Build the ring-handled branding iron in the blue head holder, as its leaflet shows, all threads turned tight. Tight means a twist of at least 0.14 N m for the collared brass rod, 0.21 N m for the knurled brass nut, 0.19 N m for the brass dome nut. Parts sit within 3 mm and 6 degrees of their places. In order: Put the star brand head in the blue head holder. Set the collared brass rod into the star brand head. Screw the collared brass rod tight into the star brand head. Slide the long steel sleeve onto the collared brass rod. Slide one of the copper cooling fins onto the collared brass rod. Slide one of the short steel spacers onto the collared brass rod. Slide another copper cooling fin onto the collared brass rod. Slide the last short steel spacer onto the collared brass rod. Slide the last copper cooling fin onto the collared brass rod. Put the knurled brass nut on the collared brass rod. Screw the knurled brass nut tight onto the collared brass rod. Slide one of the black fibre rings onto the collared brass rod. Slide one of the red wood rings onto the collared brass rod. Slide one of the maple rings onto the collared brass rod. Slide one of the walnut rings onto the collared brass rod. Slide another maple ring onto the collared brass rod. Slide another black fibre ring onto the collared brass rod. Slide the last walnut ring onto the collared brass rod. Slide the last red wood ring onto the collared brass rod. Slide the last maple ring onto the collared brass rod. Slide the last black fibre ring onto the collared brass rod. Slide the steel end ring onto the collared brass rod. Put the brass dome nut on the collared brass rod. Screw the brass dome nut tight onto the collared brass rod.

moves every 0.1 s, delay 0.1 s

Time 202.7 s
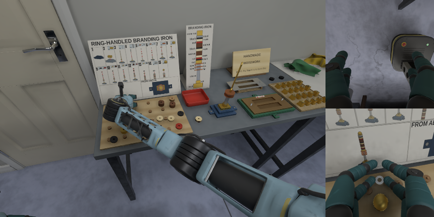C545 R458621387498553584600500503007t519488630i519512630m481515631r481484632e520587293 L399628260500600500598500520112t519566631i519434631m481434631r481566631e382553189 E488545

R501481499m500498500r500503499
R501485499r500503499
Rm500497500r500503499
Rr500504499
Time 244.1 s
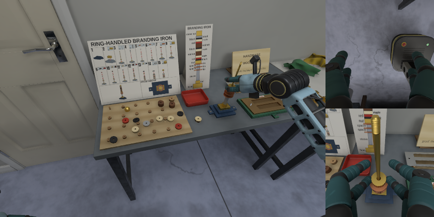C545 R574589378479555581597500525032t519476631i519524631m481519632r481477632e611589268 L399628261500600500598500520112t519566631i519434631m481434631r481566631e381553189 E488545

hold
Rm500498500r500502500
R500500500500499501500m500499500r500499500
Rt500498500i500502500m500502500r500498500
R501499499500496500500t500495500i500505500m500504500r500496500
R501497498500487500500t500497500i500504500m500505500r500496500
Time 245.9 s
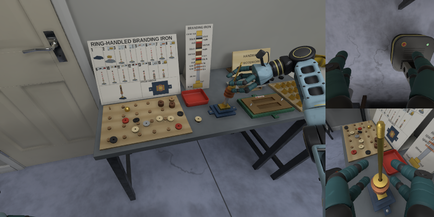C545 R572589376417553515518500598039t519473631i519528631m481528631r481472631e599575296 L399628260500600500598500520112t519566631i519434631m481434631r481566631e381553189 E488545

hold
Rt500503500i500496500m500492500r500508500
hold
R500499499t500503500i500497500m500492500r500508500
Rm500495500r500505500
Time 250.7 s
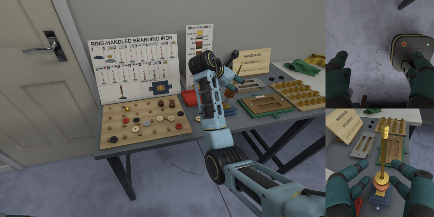C545 R574588377572555542550500414039t519473631i519528631m481528632r481472632e545602293 L399628260500600500598500520112t519566631i519434631m481434631r481566631e381553188 E488545

R505497497502429499500e549528466
R504497497502429499500m500499500e560515478
R503496498502428499500m500499500
R503496498502428500500r500501500
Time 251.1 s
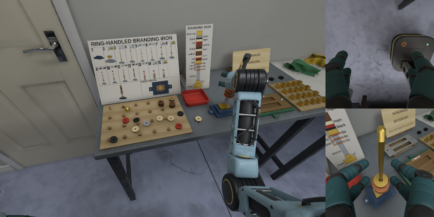C545 R574588378520555581597500477039t519473631i519528631m481528631r481472631e558613281 L399628260500600500598500520112t519566631i519434631m481434631r481566631e381553189 E488545

R504496498502427501500
R504496499502427502500
R503496500501428503500
R503497500501432503500e549430541
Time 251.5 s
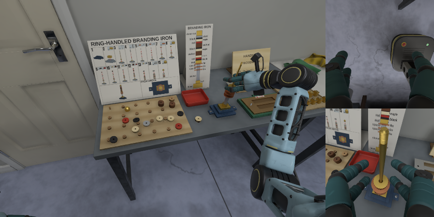C545 R572588378453556569582499557039t519473631i519528631m481528631r481473631e577606285 L399628261500600500598500520112t519566631i519434631m481434631r481566631e381553189 E488545

R503499498501444503500e540429535
R506501497500460502500
R506501496500477502500
R504500497
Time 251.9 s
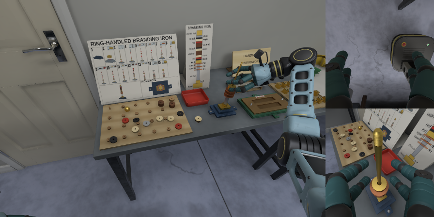C545 R571589377419554523527500596039t519473631i519528631m481528631r481473631e590584297 L399628260500600500598500520112t519566631i519434631m481434631r481566631e381553188 E488545

hold
hold
hold
hold
Rt500503500i500496500m500491500r500509500
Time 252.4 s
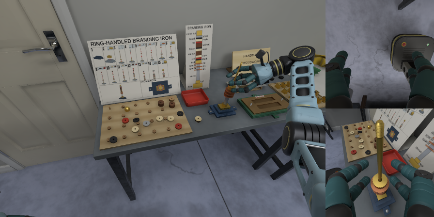C545 R572589377416553515518500598039t519473631i519528631m481528631r481473631e590579300 L399628260500600500598500520112t519566631i519434631m481434631r481566631e381553189 E488545

hold
Rm500492500
Rm500495500r500505500
Rm500492498r500507499
Rm500490497r500510498
Rm500487496r500512497
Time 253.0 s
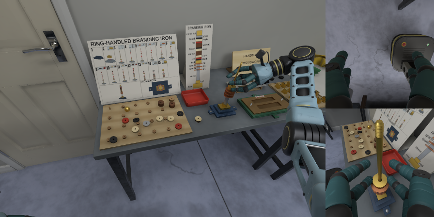C545 R572589377417553515518500598032t519476631i519524631m481521632r481479632e590579300 L399628260500600500598500520112t519566631i519434631m481434631r481566631e381553189 E488545

Rm500486496r500514496
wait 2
R500499499500509500500e510513487
R500498499500518500500
R500497498500531500500
R500497497500540500500
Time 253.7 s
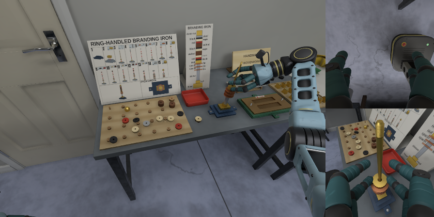C545 R573589377418553522526500596032t519476631i519524631m481520632r481480632e592583296 L399628260500600500598500520112t519566631i519434631m481434631r481566631e381553188 E488545

R500498497500547500500
R499498497500550501500
R499499497501549501500
R499499498502546501500
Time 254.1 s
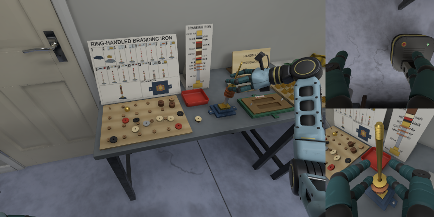C545 R573589378441555559570500571032t519476631i519524631m481520632r481480632e594598281 L399628260500600500598500520112t519566631i519434631m481434631r481566631e381553189 E488545

R499500498502537501500
R499501499501527501500
R499501499501516501500
hold
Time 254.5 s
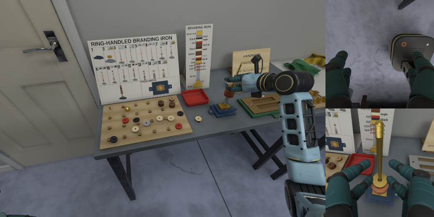C545 R573589378473553580595500532032t519476631i519524631m481520632r481480632e591606273 L399628261500600500598500520112t519566631i519434631m481434631r481566631e381553189 E488545

hold
R500500500
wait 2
Rm500499499r500501499
R500500499500499500500m500501500r500501500
Rt500498500i500502500m500502500r500498500
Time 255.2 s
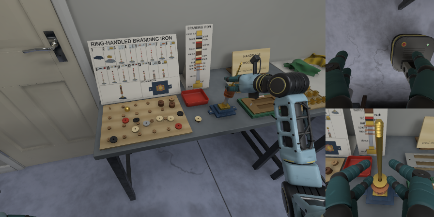C545 R573589378478553582597500526032t519476631i519524631m481521632r481480632e590607273 L399628261500600500598500520112t519566631i519434631m481434631r481566631e381553189 E488545

R501499499500496500500t500495500i500505500m500503500r500496500
R501498499500487500500t500497500i500504500m500503500r500495500
R502496499500475500500i500502500m500503500
R503496499499459500500m500505499r500495499
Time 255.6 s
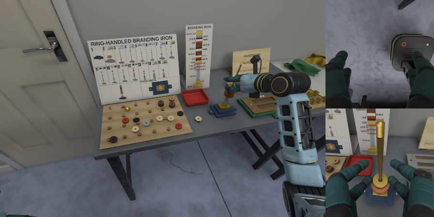C545 R573589378476553581596500529038t519473631i519527631m481524632r481477632e591606273 L399628261500600500598500520112t519566631i519434631m481434631r481566631e381553189 E488545

R503495500500447500500m500503499
R503496500501440501500r500498499
R503497500501440502500
R502498499501449502500
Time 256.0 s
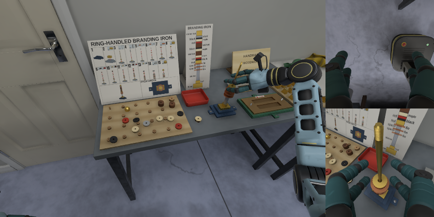C545 R573589378442555560572500569039t519472631i519528631m481528632r481472631e596596282 L399628261500600500598500520112t519566631i519434631m481434631r481566631e381553189 E488545

R501499498501462502500m500499500
R500499498501478501500
R500499498
R500499498500497499500
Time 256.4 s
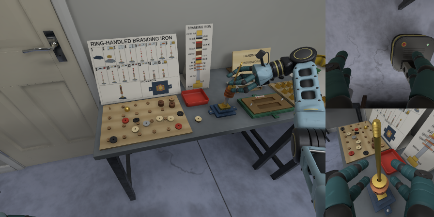C545 R572589377417553519523501597039t519472631i519528631m481528631r481472631e594579297 L399628260500600500598500520112t519566631i519434631m481434631r481566631e381553188 E488545

hold
hold
hold
Rt500504500i500496500m500491500r500508500
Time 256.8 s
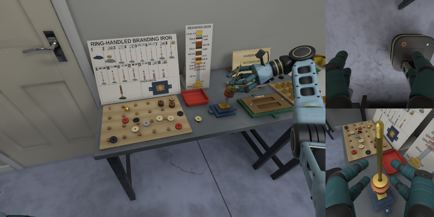C545 R572589377417553515518500598039t519472631i519528631m481527631r481472631e593578298 L399628260500600500598500520112t519566631i519434631m481434631r481566631e381553189 E488545

hold
Rt500503500r500508500
Rm500494499
Rm500492498r500506500
R500500499m500489497r500509499
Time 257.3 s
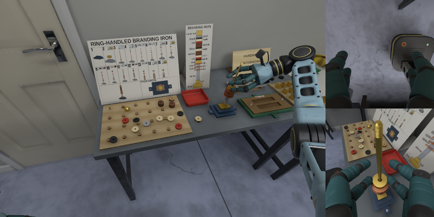C545 R572589377417553515518500598032t519476631i519524631m481521632r481479632e593578298 L399628260500600500598500520112t519566631i519434631m481434631r481566631e381553189 E488545

Rm500487497r500510499
Rm500487496r500511498
Rm500487496r500513496
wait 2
R500499499500508500500
R500498499500518500500
R501498498500531500500e511543462
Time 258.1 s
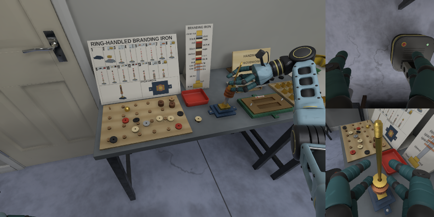C545 R573589377417553517520501598031t519476631i519524631m481521632r481480632e594579298 L399628260500600500598500520112t519566631i519434631m481434631r481566631e381553189 E488545

R501497497500541500500
R500498497501548500500
R499498497501550501500
R499499497502549501500e495535461
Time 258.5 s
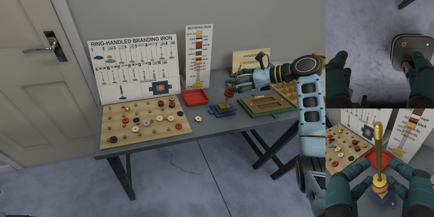C545 R573589377436555554564500576031t519476631i519524631m481520632r481479632e597593284 L399628261500600500598500520112t519566631i519434631m481434631r481566631e381553189 E488545

R499500498502546501500
R499500498502538501500
R500500499501529501500
R500500499501517501500
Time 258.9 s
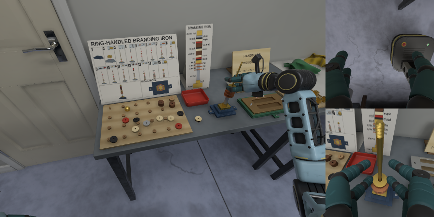C545 R573588378470554579593499536031t519476631i519524631m481521632r481480632e595603273 L399628261500600500598500520112t519566631i519434631m481434631r481566631e381553189 E488545

hold
hold
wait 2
Rm500499500r500501500
R500500499500499500500m500499500r500499500
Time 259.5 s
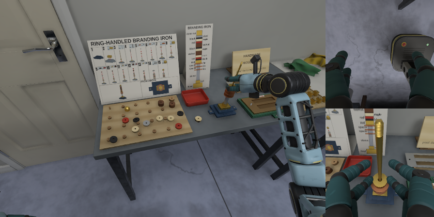C545 R573588378478553582597500526031t519476631i519524631m481521632r481480632e593605272 L399628261500600500598500520112t519566631i519434631m481434631r481566631e381553189 E488545

Rt500498500i500502500m500502500r500498500
R501499499500497500500t500495500i500505500m500504500r500496500
R501498499500487500500t500497500i500504500r500496500
R502496499500475500500m500505499r500495499
R503496500500459500500r500495499
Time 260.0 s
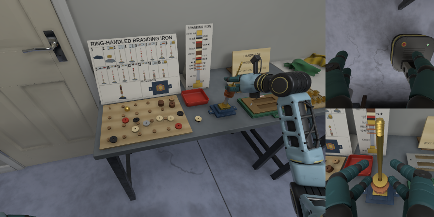C545 R573589377474554580595500531038t519473631i519527631m481525632r481476632e594604272 L399628261500600500598500520112t519566631i519434631m481434631r481566631e381553189 E488545

R503496500500447501500r500497499
R503497501501440501500e505456548
R502497501501440502500
R501498499502449502500r500501500
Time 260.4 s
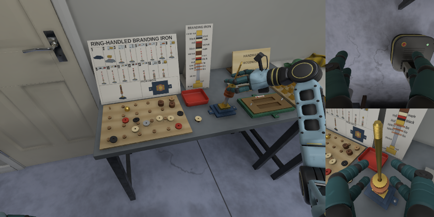C545 R573589378442555560572500569039t519473631i519528631m481528631r481472631e598595281 L399627261500600500598500520112t519566631i519434631m481434631r481566631e381553189 E488545

R500499498501462501500m500499500
R500499497501477500500
hold
hold
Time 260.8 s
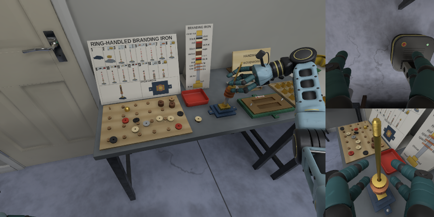C545 R573589377417553517521500598039t519473631i519528631m481528631r481473631e594579297 L399628260500600500598500520112t519566631i519434631m481434631r481566631e381553188 E488545

hold
hold
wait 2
Rt500503500i500496500m500491500r500509500
hold
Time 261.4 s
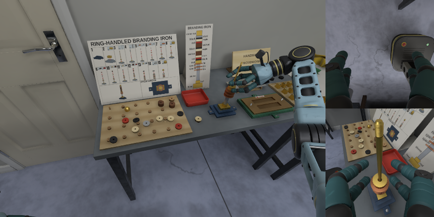C545 R573589377417553515518500598039t519473631i519528631m481527631r481473631e594577298 L399628260500600500598500520112t519566631i519434631m481434631r481566631e381553189 E488545

hold
Rm500495500r500505500
Rm500492499r500508499
R500500499m500489497r500510498
Rm500487496r500513497
Rm500486496r500514496
hold
Rr500513496
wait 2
R500499499500510500500
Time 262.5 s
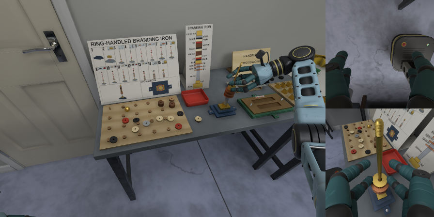C545 R573589377417553515518500598032t519476631i519524631m481521632r481480632e594577298 L399628260500600500598500520112t519566631i519434631m481434631r481566631e381553189 E488545

R501498499500521500500
R501497498500535500500
R500497497500544500500
R500497496500551501500e510544445
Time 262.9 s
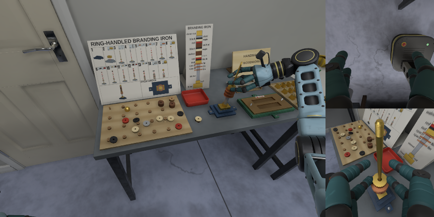C545 R573589377422554531537500593032t519476631i519524631m481520632r481479632e597585291 L399628260500600500598500520112t519566631i519434631m481434631r481566631e381553189 E488545

R499498496501554501500e502539451
R499498497502556501500e495533461
R498498497502556501500
R498497498502556501500
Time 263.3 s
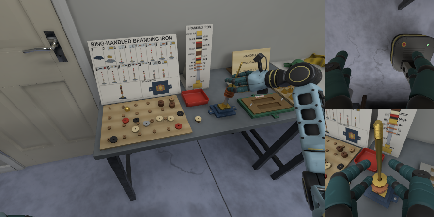C545 R573589378455555570584500554032t519476631i519524631m481520632r481479632e599599275 L399628261500600500598500520112t519566631i519434631m481434631r481566631e381553189 E488545

R498497498502556501500
R498497499502556500500
R498497499502557500500
R498497499502557500500
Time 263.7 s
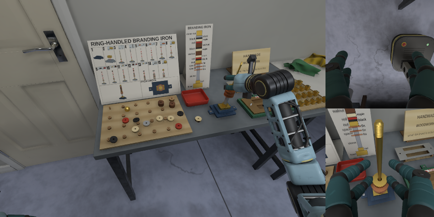C545 R574589378506555583600500493032t519476631i519524631m481520632r481479632e592605275 L399628261500600500598500520112t519566631i519434631m481434631r481566631e381553189 E488545

R498497500501557499500
R498496500501557499500e436486547
R498496500501557499500e425481543
R498497500501555499500e419474538
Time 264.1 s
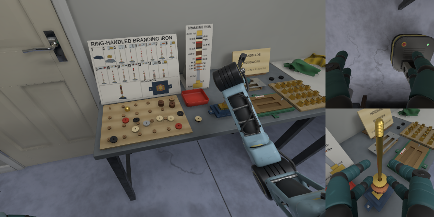C545 R575589378556554562574500433032t519476631i519524631m481520632r481480632e574604289 L399628261500600500598500520112t519566631i519434631m481434631r481566631e381553189 E488545

R496498499500552499500e423464533
R495500499500542498500e440461527
R495501499500531498500e459464520
R497500499500518499500e477476512
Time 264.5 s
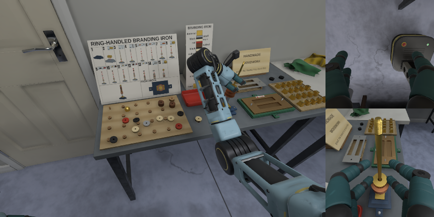C545 R576589377582554519522500402032t519476631i519524631m481521632r481480632e550594301 L399628260500600500598500520112t519566631i519434631m481434631r481566631e381553188 E488545

hold
hold
hold
hold
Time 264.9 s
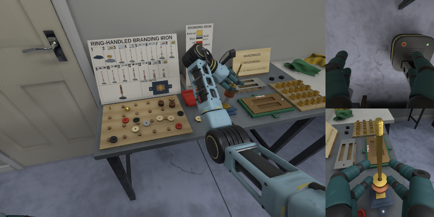C545 R575589376585553505506500400032t519476631i519524631m481521632r481480632e544588304 L399628260500600500598500520112t519566631i519434631m481434631r481566631e381553188 E488545

hold
hold
R501500499
R502499499
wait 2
R501499499500499500500m500498499r500502499
Rm500499500r500501500e496500498
R501499499500498500500t500499500i500501500m500501500r500499500
R501498499500496500500t500496500i500504500m500502500r500497500e492503496
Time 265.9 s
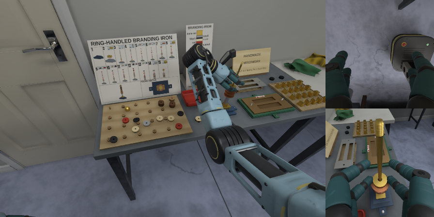C545 R575589376585553506507500400032t519476631i519524631m481522633r481479632e544588304 L399628260500600500598500520112t519566631i519434631m481434631r481566631e381553188 E488545

R500497499500486500500t500495500i500505500m500504500r500495500e489517486
R500497498500473500500t500498500i500503500
R501497497500457500500
R502497497500443500500m500505499r500496499
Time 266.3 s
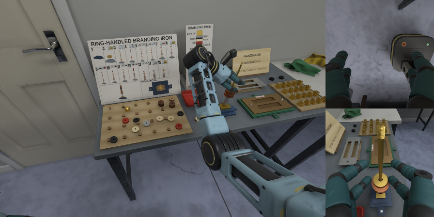C545 R575588377583553518522500402040t519472631i519528631m481525633r481475632e541593300 L399628260500600500598500520112t519566631i519434631m481434631r481566631e381553188 E488545

R503497496501435500500m500503499r500497499
R504497496501431499500m500502499r500499499e535538458
R504497497502429499500m500500499e545527468
R504497498502428499500e556514481
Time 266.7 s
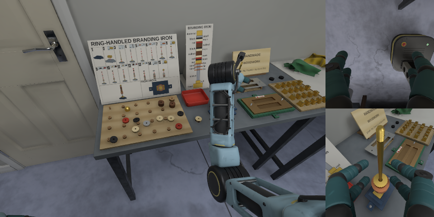C545 R575588377550555567580500440039t519473631i519528631m481528632r481472631e547609285 L399628260500600500598500520112t519566631i519434631m481434631r481566631e381553189 E488545

R503497498502428500500e563501494
R503497498502428501500m500499500
R504497499501428502500
R504496499501428502500
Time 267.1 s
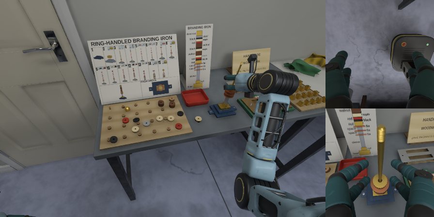C545 R574588378494555583600499508039t519473631i519528631m481528631r481472631e566612281 L399628261500600500598500520112t519566631i519434631m481434631r481566631e381553189 E488545

R503497500501428502500e556444538
R503498500501432503500e555429538
R505500498500445503500e544428533
R508501497500460503500e524436528
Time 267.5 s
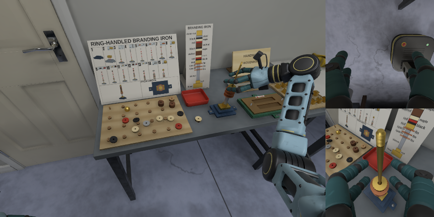C545 R572588378434555551560499580039t519473631i519528631m481527631r481472631e585595292 L399628260500600500598500520112t519566631i519434631m481434631r481566631e381553189 E488545

R507501496500477502500
hold
hold
hold
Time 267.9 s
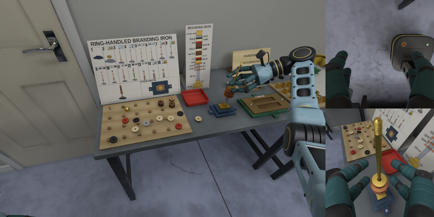C545 R573589377416553516518500598039t519473631i519528631m481527631r481472631e591579300 L399628260500600500598500520112t519566631i519434631m481434631r481566631e381553188 E488545

hold
hold
hold
R499499499
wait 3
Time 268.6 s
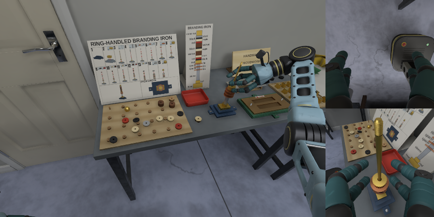C545 R573589377416553515518500598039t519473631i519528631m481527631r481472631e591579300 L399628260500600500598500520112t519566631i519434631m481434631r481566631e381553189 E488545

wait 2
Rt500503500i500496500m500491500r500509500
hold
Rt500503500r500508500
Rr500505500
Rm500495499r500507499
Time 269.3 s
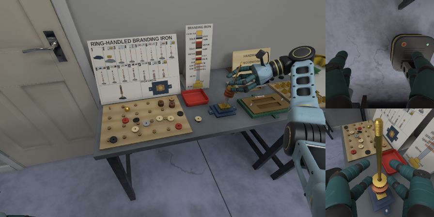C545 R573589377416553515518500598032t519476631i519524631m481521632r481479632e591579300 L399628260500600500598500520112t519566631i519434631m481434631r481566631e381553189 E488545

R500500499m500492498r500510498
Rm500490497r500512497
Rm500488496r500513496
Rm500487496r500513496
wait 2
R501499499500509500500e509513487
R501498499500519500500
R500498498500531500500
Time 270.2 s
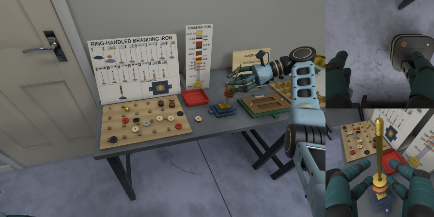C545 R573589377418553519523500597032t519476631i519524631m481520632r481480632e592580299 L399628260500600500598500520112t519566631i519434631m481434631r481566631e381553189 E488545

R500498497500540500500
R500498496500547500500
R499498496500551501500
R499498497501552501500
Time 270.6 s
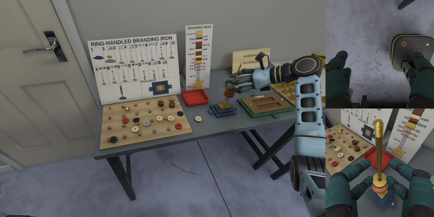C545 R573589377436555554564500576032t519476631i519524631m481520632r481480632e595595285 L399628260500600500598500520112t519566631i519434631m481434631r481566631e381553189 E488545

R499498497501552501500
R498499498502550501500
R498499499502546500500
R499500499502538500500
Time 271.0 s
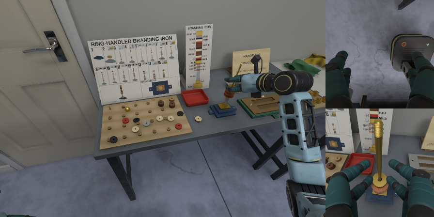C545 R574589378472555579594500533032t519476631i519524631m481520632r481480632e592605274 L399628261500600500598500520112t519566631i519434631m481434631r481566631e381553189 E488545

R499500499501528500500
R500501499501517500500
hold
R501500499500503500500
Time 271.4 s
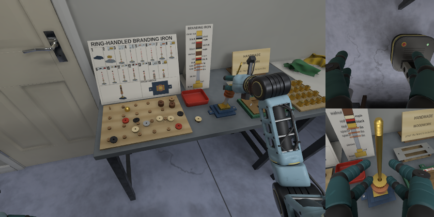C545 R574589378504553585600500496032t519476631i519524631m481520632r481480632e586608274 L399628261500600500598500520112t519566631i519434631m481434631r481566631e381553189 E488545

hold
hold
hold
R500499499500509500500
